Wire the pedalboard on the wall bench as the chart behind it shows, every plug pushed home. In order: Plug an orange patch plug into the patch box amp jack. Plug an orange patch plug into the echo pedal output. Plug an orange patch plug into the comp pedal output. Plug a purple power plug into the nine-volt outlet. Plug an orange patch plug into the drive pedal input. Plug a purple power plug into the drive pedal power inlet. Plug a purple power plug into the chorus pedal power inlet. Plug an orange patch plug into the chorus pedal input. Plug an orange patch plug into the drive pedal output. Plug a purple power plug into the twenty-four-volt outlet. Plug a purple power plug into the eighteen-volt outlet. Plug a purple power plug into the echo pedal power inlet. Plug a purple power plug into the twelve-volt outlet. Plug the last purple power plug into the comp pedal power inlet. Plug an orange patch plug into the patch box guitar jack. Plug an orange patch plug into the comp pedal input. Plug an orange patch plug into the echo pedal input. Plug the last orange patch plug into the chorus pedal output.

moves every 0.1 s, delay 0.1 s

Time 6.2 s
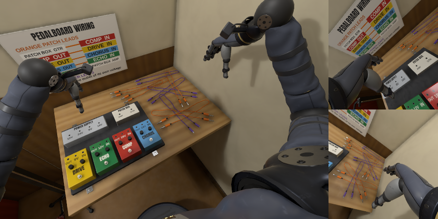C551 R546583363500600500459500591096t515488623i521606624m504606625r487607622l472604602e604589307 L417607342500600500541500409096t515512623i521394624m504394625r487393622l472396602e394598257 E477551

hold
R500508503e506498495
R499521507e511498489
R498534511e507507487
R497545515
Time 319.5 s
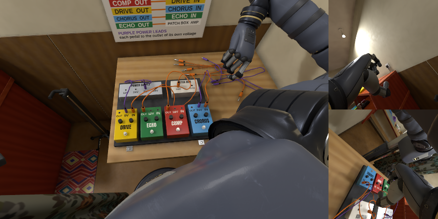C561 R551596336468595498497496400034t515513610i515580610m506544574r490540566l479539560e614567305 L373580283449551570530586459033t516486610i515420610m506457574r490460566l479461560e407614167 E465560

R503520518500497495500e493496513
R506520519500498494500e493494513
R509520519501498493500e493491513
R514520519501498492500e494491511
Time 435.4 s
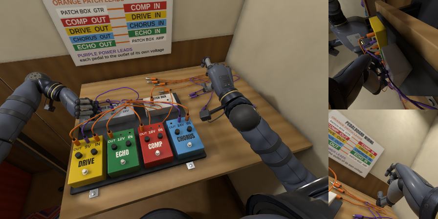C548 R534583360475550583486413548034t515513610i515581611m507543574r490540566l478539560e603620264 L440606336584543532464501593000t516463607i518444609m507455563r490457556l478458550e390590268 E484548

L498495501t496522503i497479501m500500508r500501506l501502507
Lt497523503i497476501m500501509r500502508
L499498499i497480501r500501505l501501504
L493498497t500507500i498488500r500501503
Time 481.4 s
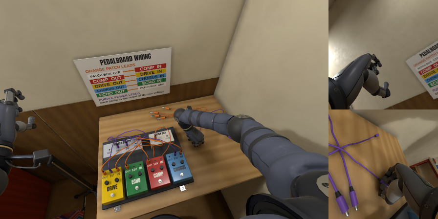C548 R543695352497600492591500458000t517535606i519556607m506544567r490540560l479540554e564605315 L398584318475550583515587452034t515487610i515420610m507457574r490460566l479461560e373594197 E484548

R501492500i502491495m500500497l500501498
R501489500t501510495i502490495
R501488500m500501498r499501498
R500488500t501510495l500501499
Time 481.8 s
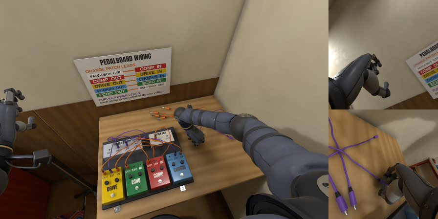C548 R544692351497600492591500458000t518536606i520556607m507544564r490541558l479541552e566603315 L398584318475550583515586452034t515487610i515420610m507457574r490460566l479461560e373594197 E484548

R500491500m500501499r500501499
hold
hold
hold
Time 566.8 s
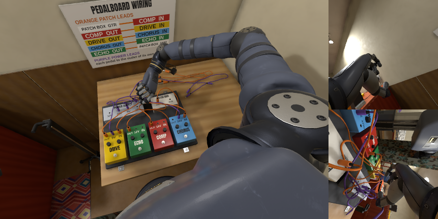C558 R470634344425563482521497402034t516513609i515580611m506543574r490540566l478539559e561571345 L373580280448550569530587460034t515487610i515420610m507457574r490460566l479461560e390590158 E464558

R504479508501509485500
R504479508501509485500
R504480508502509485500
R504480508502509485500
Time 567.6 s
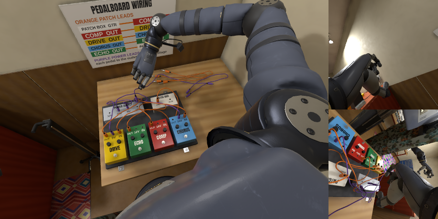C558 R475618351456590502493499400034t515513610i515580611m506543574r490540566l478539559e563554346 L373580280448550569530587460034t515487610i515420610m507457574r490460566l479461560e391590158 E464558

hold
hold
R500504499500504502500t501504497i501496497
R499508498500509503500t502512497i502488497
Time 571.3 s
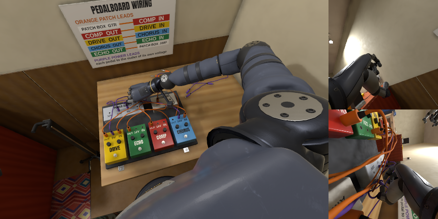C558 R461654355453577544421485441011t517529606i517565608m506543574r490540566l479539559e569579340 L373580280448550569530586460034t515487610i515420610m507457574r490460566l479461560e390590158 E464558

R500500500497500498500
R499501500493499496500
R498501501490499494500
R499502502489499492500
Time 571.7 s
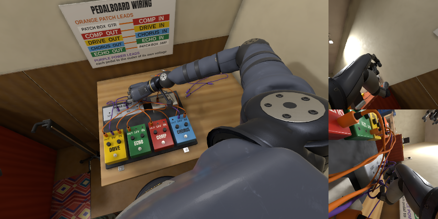C558 R461655355456581538421484441011t517529606i517565608m506543574r490540566l479539559e565576342 L373580280448550569530587460034t515487610i515420610m507457574r490460566l479461560e390590158 E464558

R498502502488499491500
R498502501488499490500
R499502502488499491500
R499502502488499491500
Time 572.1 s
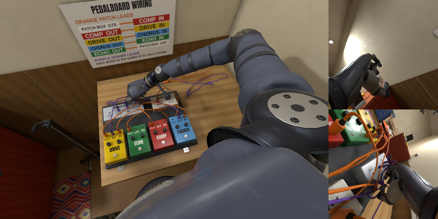C558 R461656355467592522419485443011t517529606i517565608m506543574r490540566l479539559e557571346 L373580280448550569530586460034t515487610i515420610m507457574r490460566l479461560e390590158 E464558

R499502501490499493500
R498501501494499495500
R500501500497500497500
R500500500499500499500
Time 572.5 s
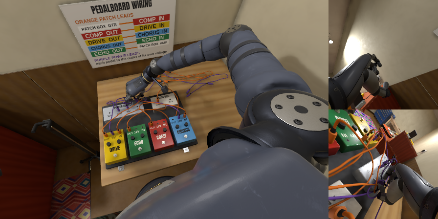C558 R461657355476596511419486443011t517529606i517565608m506543574r490540566l479539559e552570346 L373580280448550569530586460034t515487610i515420610m507457574r490460566l479461560e391590158 E464558

hold
hold
R499501502
R497501504
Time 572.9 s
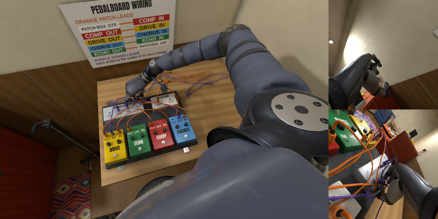C558 R460657355477597510419486444011t517529606i517565608m506543574r490540566l479539559e552570347 L373580280448550569530587460034t515487610i515420610m507457574r490460566l479461560e390590158 E464558

R497502504
R497503503
hold
hold
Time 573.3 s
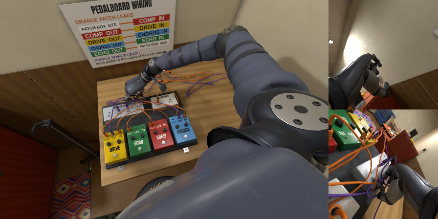C558 R459658357477597510419486444011t517529606i517565608m506543574r490540566l479539559e550571347 L373580280448550569530586460034t515487610i515420610m507457574r490460566l479461560e390590158 E464558

hold
Rt500505500i500495500
hold
Ri501495500
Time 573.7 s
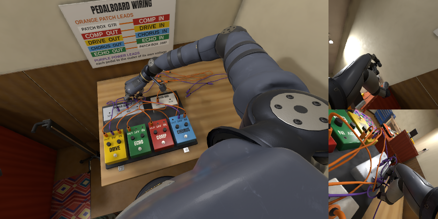C558 R459658357477597510419486444008t517531606i518563608m506543574r490540566l479539559e550571347 L373580280448550569530586460034t515487610i515420610m507457574r490460566l479461560e390590158 E464558

Ri501495500
Ri501495500
Rt500501500i500495499
Rt500503500i500494499
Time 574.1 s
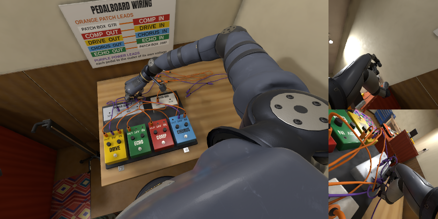C558 R459658357477597510419486444002t517534606i519558609m506543574r490540566l479539559e550571347 L373580280448550569530586460034t515487610i515420610m507457574r490460566l479461560e390590158 E464558

Rt500498500
Ri501495499
Ri501494499
hold
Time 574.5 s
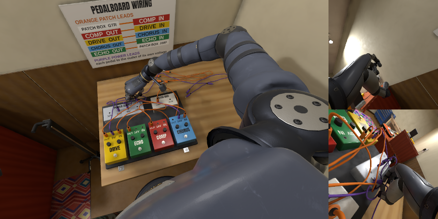C558 R459658357477597510419486444002t517532606i519553608m506543574r490540566l479539559e550571347 L373580280448550569530586460034t515487610i515420610m507457574r490460566l479461560e390590158 E464558

Ri500495499
Rt500501500i500498499
Rt501504498i501496497m500500498r500500498l500500499
Rt500505498i501495496m500500497r500500497l500500497
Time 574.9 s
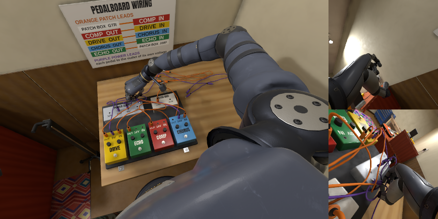C558 R459658357477597510419486444001t517532607i519552609m506543574r490540566l479539559e550571347 L373580280448550569530586460034t515487610i515420610m507457574r490460566l479461560e390590158 E464558

Rt500505498m500500497l501500497
Rm500500497r500500497
Rt500504498i501494497m500500497r500500497l501501498
Rm500500497l500500498
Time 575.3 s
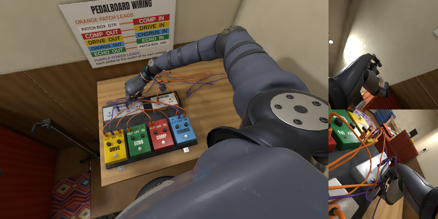C558 R459658357477597510419486444000t518534606i519552608m506543570r490540563l479539556e550571347 L373580280448550569530586460034t515487610i515420610m507457574r490460566l479461560e390590158 E464558

Rt500504498m500500497r500500497l500500498
Ri501493496m500500497r500500497l500500498
Rt501505497m500500497l500501498
Rm500500497r500501498l500501498
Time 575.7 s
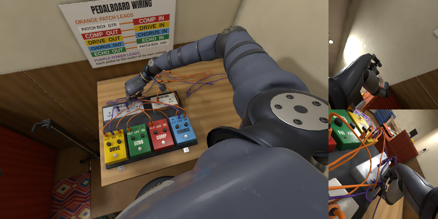C558 R459658357477597510419486444000t517534607i519552608m507543567r491540559l479540554e550571347 L373580280448550569530586460034t515487610i515420610m507457574r490460566l479461560e390590158 E464558

hold
Rt500503498i501496497m500500499
Rt500499501i500504499m500500502r500499502l500500502
Rt500495501i499511499m500500507r499499506l500499506
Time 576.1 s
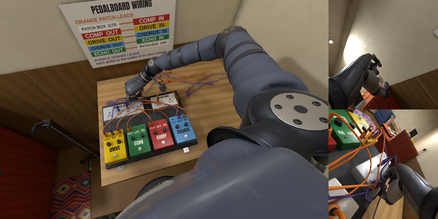C558 R459658357477597510419486444000t518534607i519552608m507543564r491541558l479540552e550571346 L373580280448550569530586460034t515487610i515420610m507457574r490460566l479461560e390590158 E464558

Rt500494500i499512500m500500506l500499505
Ri499510500r500500504
Ri499504500m500500505r500500502l500500502
Rr500500502
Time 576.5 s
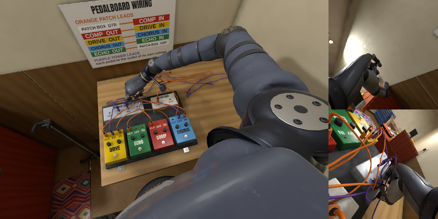C558 R459658357477597510419486444011t517529607i518565608m507543571r490540564l478539557e550571347 L373580280448550569530586460034t515487610i515420610m507457574r490460566l479461560e390590158 E464558

hold
Rl501500501
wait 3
R500501500
R500503501
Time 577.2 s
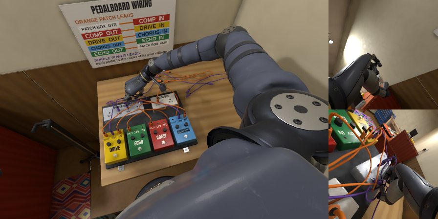C558 R459658357477597510419486444011t518528607i517565608m507543575r490540566l479539559e550571346 L373580280448550569530586460034t515487610i515420610m507457574r490460566l479461560e390590158 E464558

R499505501
R499505501
R500504500
R500503500
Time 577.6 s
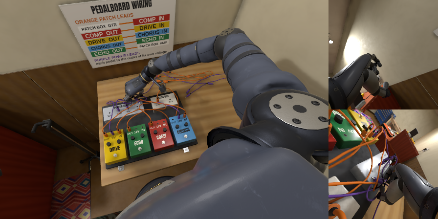C558 R459660358477597510419486444011t518528607i517565608m507543575r490540566l479539559e549572346 L373580280448550569530586460034t515487610i515420610m507457574r490460566l479461560e390590158 E464558

Rt500501500
hold
hold
hold
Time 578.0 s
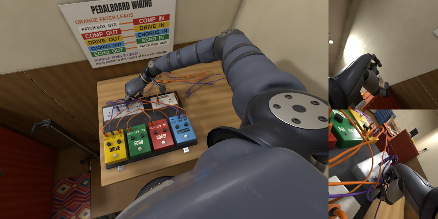C558 R459660358477597510419486444010t518529607i517565608m507543575r490540566l479539559e549573346 L373580280448550569530587460034t515487610i515420610m507457574r490460566l479461560e390590158 E464558

R500501500t500505500i501495500
R500502500
hold
Ri500495500
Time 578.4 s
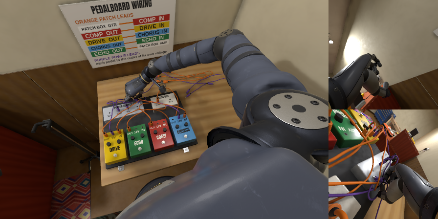C558 R459661358477597510419486444004t518533607i518561608m507543575r490540566l479539559e549573346 L373580280448550569530586460034t515487610i515420610m507457574r490460566l479461560e390590158 E464558

Ri500495500
Rt500502500i500495500
Rt500503500i501495500
Ri501495500
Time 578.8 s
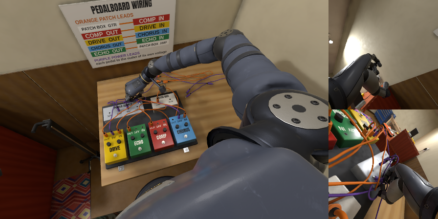C558 R459661358477597510419486444001t517534607i518557608m507543575r490540566l479539559e549573346 L373580280448550569530586460034t515487610i515420610m507457574r490460566l479461560e390590158 E464558

Rt500504500i501495500
Rt500504499i500495499
Rt500499499i500495499
Rt501502498i501497498m500500499
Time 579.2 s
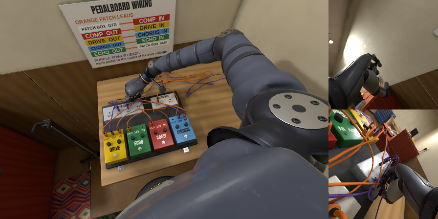C558 R459661358477597510419486444000t517536608i519553609m507543575r490540566l479539559e549573346 L373580280448550569530587460034t515487610i515420610m507457574r490460566l479461560e390590158 E464558

Rt501503498i501496498m500500497r500501498l500500498
Rr500500497
Rm500500497l500500497
Rm500500497r500501497
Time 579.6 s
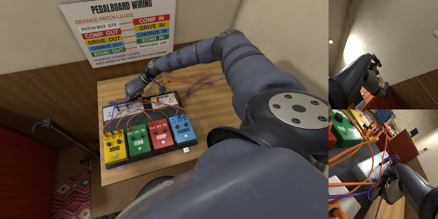C558 R459661358477597510419486444000t517535607i519552608m507543572r490540563l479539557e549573346 L373580280448550569530586460034t515487610i515420610m507457574r490460566l479461560e390590158 E464558

Rt501506497i501496497r500501498l500501498
R500498500t501509496i501493496m500500497r500501498l500501498
R500496500t501511494i501491494m500500497r500501497l500501498
R501494500i501492496m500500497l500501498
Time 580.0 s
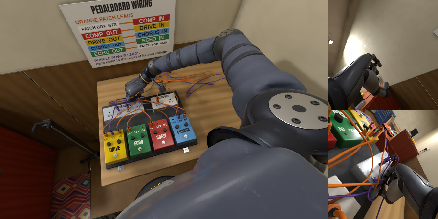C558 R459660358477597510419486444000t518537606i520551606m507543568r490541561l478540555e549573346 L373580280448550569530586460034t515487610i515420610m507457574r490460566l479461560e390590158 E464558

R500492500t501509495i501492496m500500497r500501497l500501498
R500490500t501510495m500500497l500501498
R500488501i500491495r500501498l500501498
R499488501t501511494m500501498
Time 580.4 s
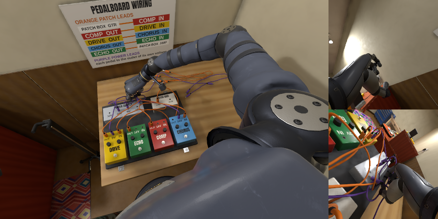C558 R459656358477597510419486444000t517539606i520549606m507543564r490542557l478542552e550570347 L373580280448550569530586460034t515487610i515420610m507457574r490460566l479461560e390590158 E464558

R499489501t502512493i502490494r499501498
R500490501m500501499
R500492501t503513493i502489492m500501499
Rt504515491i503487490
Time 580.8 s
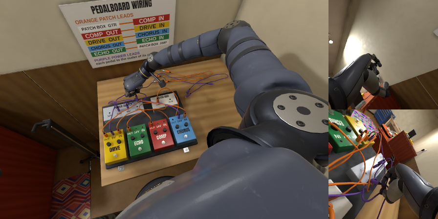C558 R459652358477597510419486444000t516540605i520548607m507544563r489543556l478542551e551568347 L373580280448550569530586460034t515487610i515420610m507457574r490460566l479461560e390590158 E464558

Rt504517490i503485489
Rt504519488i504484487
Rt505520487i504483486
Ri504482485
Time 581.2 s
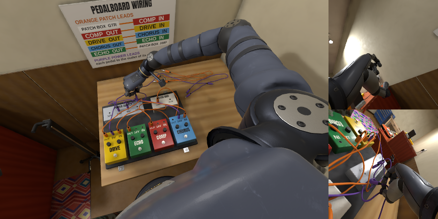C558 R459652358477597510419486444000t516541606i520549607m507545562r489543556l478542551e551567347 L373580280448550569530586460034t515487610i515420610m507457574r490460566l479461560e390590158 E464558

hold
hold
Rt505520486
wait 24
R500493500
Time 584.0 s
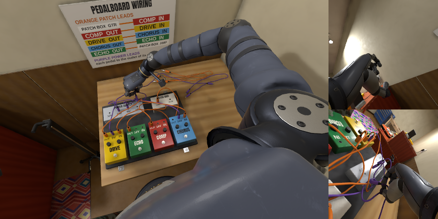C558 R459652358477597510419486444000t516541606i520549607m507545562r489543556l478542551e551567347 L373580280448550569530586460034t515487610i515420610m507457574r490460566l479461560e390590158 E464558

R499487500
R499481500
R499477501
R498476503500502500500
